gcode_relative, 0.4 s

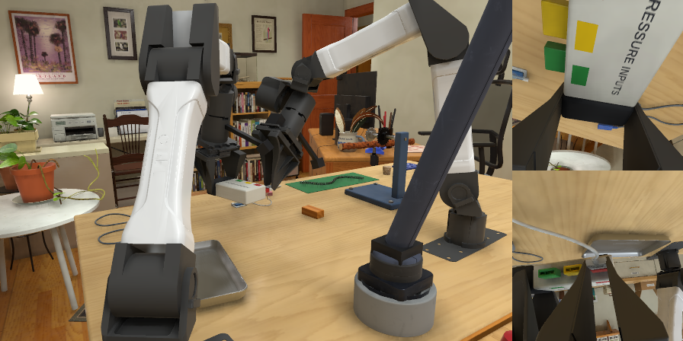R 332 -46 100, -13 68 -72, -98 -22 -3, 17. L 406 32 95, 24 6 -97, -21 98 1, 58. Camera -258 380 297, 81 -54 -22, -55 -83 -2

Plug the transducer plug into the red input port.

T1 G91 G1 X2.2 Y-3.8 Z-3.1 A-0.4 B-0.2 C-0.6 S6.9
T2 G91 G1 X3.2 Y-4.2 Z-3.5 A-0.8 B-0.3 C-0.8 S47.6
